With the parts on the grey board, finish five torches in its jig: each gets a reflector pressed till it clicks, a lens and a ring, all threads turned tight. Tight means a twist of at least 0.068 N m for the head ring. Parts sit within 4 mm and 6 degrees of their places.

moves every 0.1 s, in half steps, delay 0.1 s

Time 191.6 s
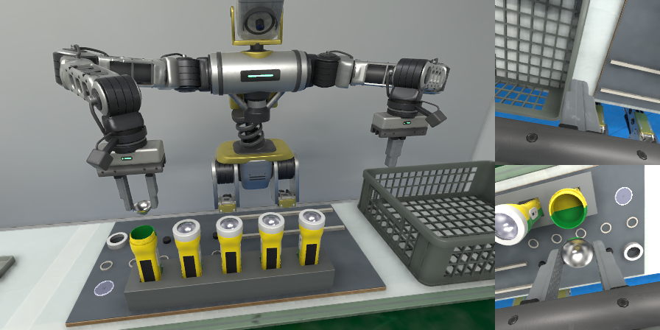C526 R446578364500600501401500489038e401518420 L586577407500600500401500489000e631534462

R505514470
hold
R498502500
hold
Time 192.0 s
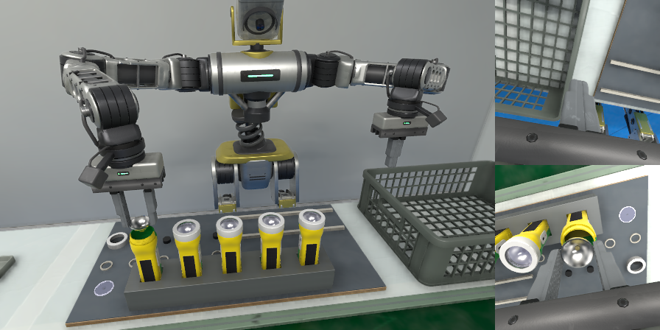C526 R447580356500600501401500488038e406519415 L586577407500600500401500489000e631534462

R500502500
R500510500
R498520501
R498526501
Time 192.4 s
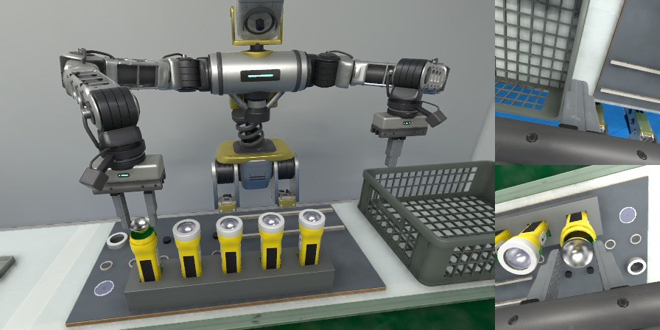C526 R447581356500600500401500489038e406520415 L586577407500600500401500489000e631534462

R498522500
R500514500
R500504500500500500504
hold
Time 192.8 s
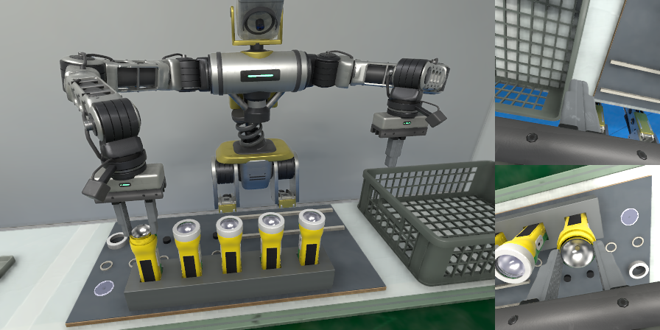C526 R447585356500600500401500489038e406522415 L586577407500600500401500489000e631534462

hold
R500496500
R500494500
R500494500
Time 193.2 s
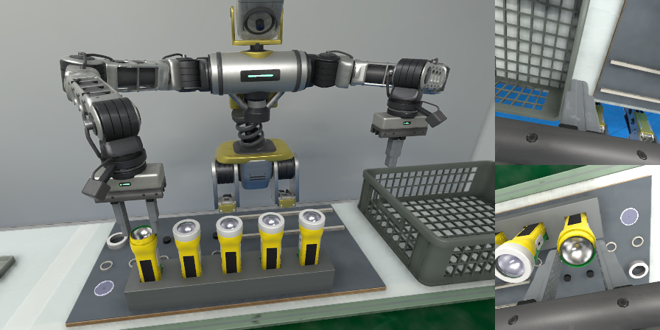C526 R447584356500600500401500489042e406522415 L586578407500600500401500489000e631534462

hold
hold
hold
R500500500500500500465
hold
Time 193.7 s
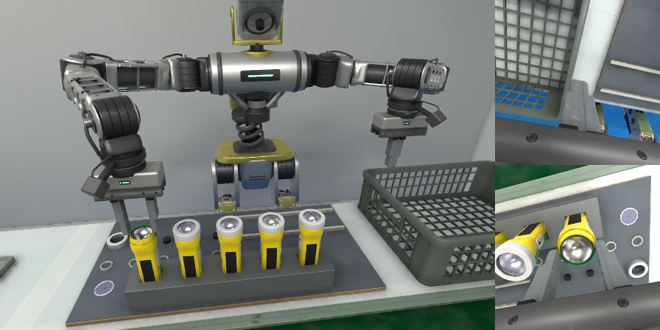C526 R447584356500600500401500489042e406521415 L586577407500600500401500489000e631534462

hold
hold
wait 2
R500508500
R500520500e502498499
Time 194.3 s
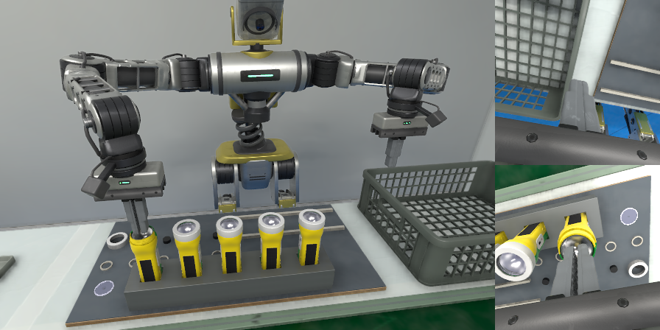C526 R447584356500600500401500489003e406521415 L586577407500600500401500489000e631534462

R500528498e502502499
R500528498
R500528502
hold
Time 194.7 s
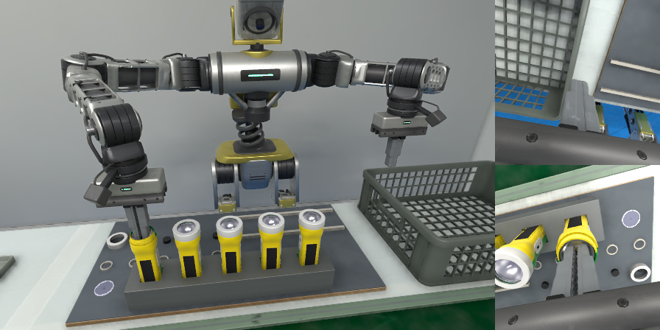C526 R447587356500600499401500489003e406522415 L586577408500600500401500489000e631534462

R500518500
R500506502
R500500502
R500498500
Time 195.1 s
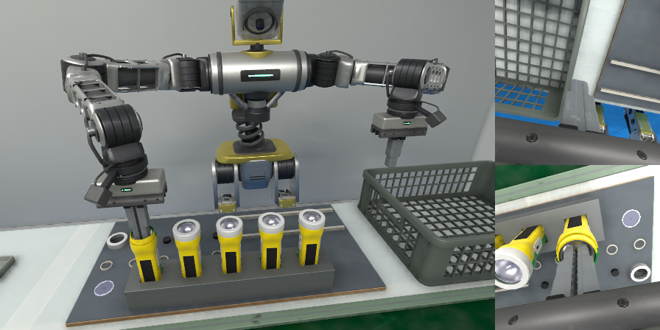C526 R447587356500600500401500489003e406522415 L586578407500600500401500489000e631534462

R500490500500500500495
R500472500
R500468500
hold
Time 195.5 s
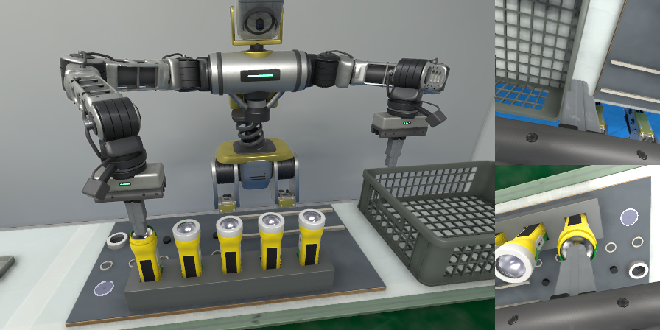C526 R447583356500600500401500489000e406521415 L586577407500600500401500489000e631534462

hold
hold
R500500500
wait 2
R496480501
R485464503
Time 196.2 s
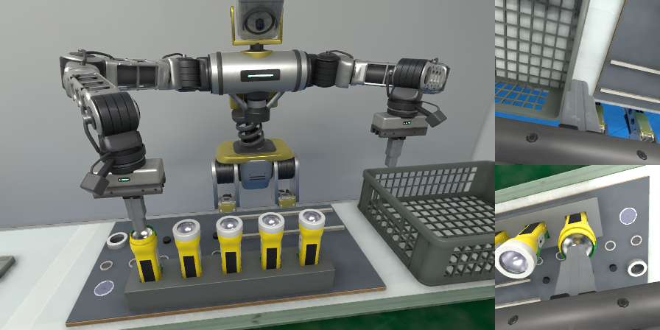C526 R447582356500600500401500489000e406520415 L586577407500600500401500489000e631534462

R447472506
R407494509500500500540
R393510510500500500540e453506542
R401522510500500500538e460508540
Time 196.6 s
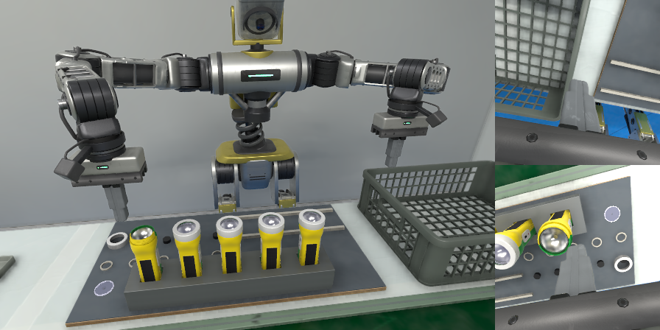C526 R436577357500600500401500489010e400520420 L586578407500600500401500489000e631534462

R424544507
R447570506
R472592504
R489606502
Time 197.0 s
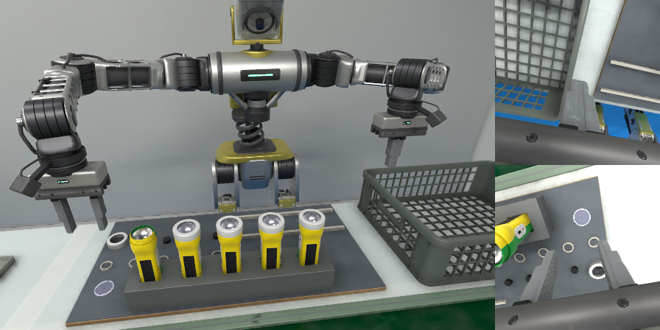C526 R419587359500600500401500489048e394524426 L586577407500600500401500489000e631534462

R498614500e510536484
R500610500e517532479
R502586500
R500558500
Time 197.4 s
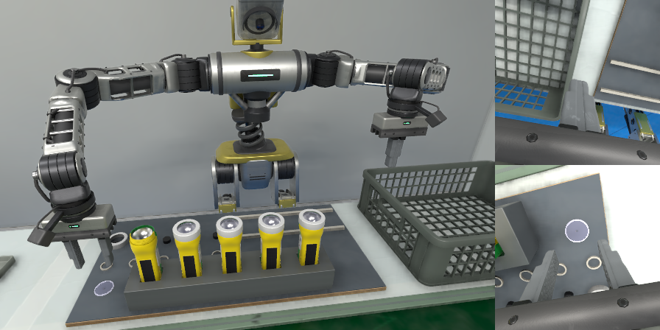C526 R417611360500600500401500489048e396531424 L586578407500600500401500489000e631534462

R500528500
hold
hold
hold
hold
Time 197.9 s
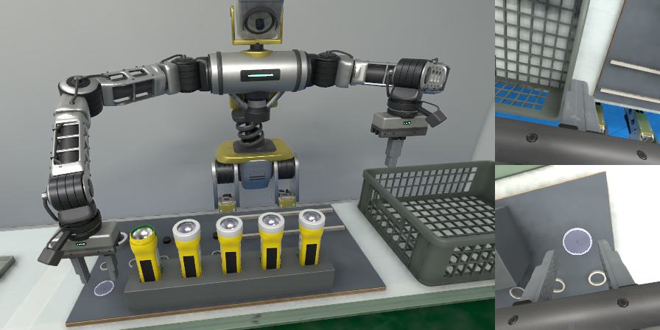C526 R417619360500600500401500489048e397534422 L586577407500600500401500489000e631534462

R500516500
R500532500
R500538498
R500532498
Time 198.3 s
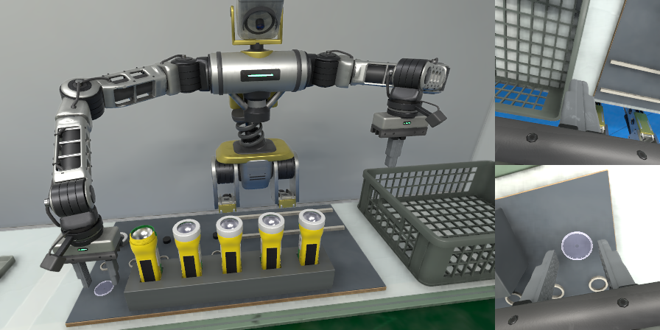C526 R417623360500600500401500489048e398536422 L586577407500600500401500489000e631534462

R500518500
hold
R500504500
R500504500500500500489
hold
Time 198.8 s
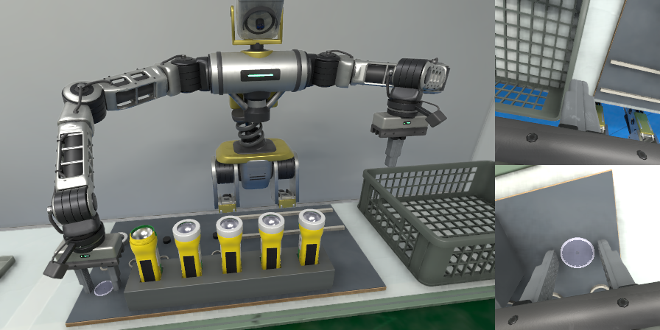C526 R417626359500600500401500489048e399538421 L586577407500600500401500489000e631534462

hold
hold
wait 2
R501480502
R505452503
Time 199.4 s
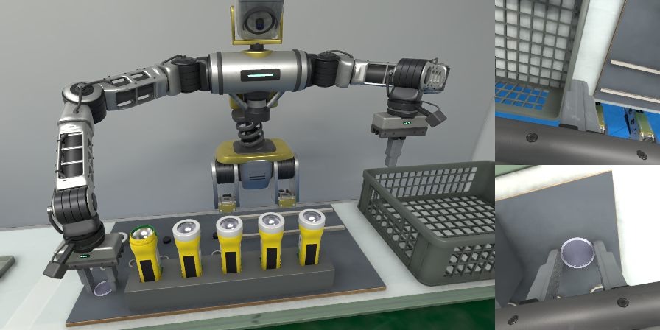C526 R417626360500600500401500489038e399538421 L586578407500600500401500489000e631534462

R516420504
R527398508e483456512
R531388509e486452515
R533388510e491454512
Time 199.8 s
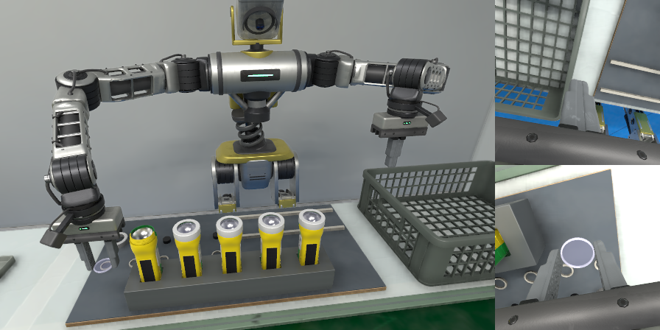C526 R421607361500600499401500489038e395531424 L586578407500600500401500489000e631534462

R533390510
R535394508
R543416502
R553442492
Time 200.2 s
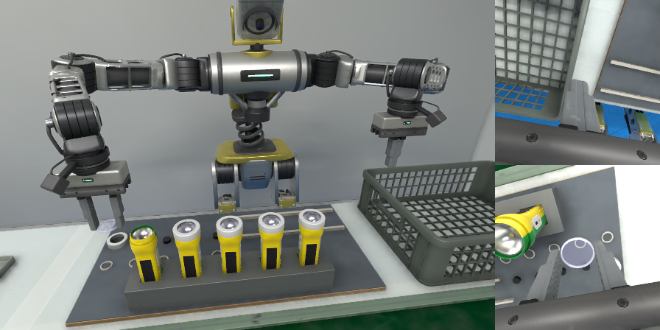C526 R429584363500600499401500489038e394523426 L586577407500600500401500489000e631534462

R564474480
R568500473
R559518475
R544522479e536500469
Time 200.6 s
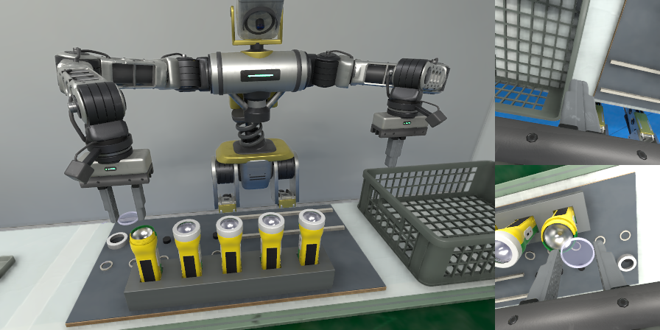C526 R443579358500600500401500489038e401520419 L586578407500600500401500489000e631534462

R523516489
hold
hold
hold
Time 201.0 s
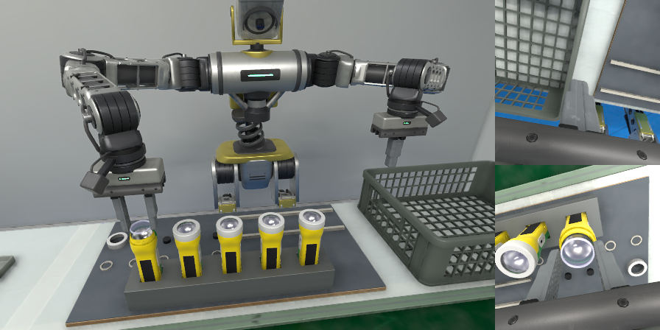C526 R447582356500600500401500489038e406520415 L586577407500600500401500489000e631534462

hold
R500510498
R500520498
R500518500
R500506500500500500509
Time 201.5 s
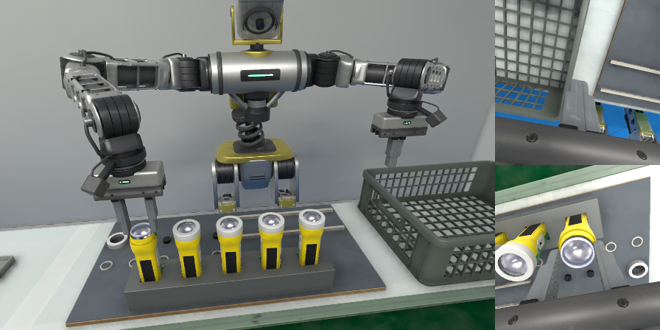C526 R447584356500600500401500489038e406521415 L586577407500600500401500489000e631534462

hold
hold
hold
R499476504
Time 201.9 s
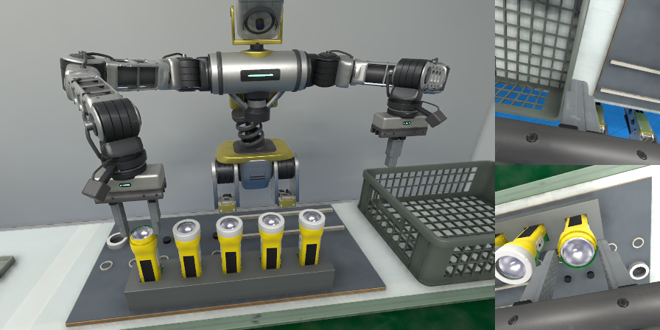C526 R447585356500600500401500489047e406521415 L586578407500600500401500489000e631534462

R498450510
R494428525500496500500
R487428540500494500514
R470472550500492500500
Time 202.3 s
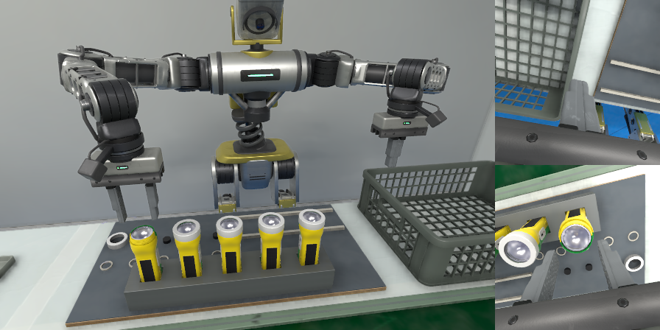C526 R446576359500600500401500488047e404518417 L586578407500600500401500489000e631534462

R454528555502492500500e447510551
R444568557502494500500e446526553
R439582558500494500500e448536558
R437588559500492500500e451536562
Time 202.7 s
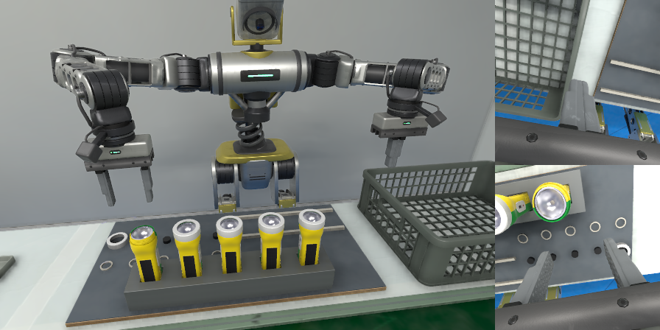C526 R437578370500600500402500482061e393520427 L586578407500600500401500489000e631534462

R439588558500492498500
R439586558500494498500
R437586557500494500500
R439586558500494502500
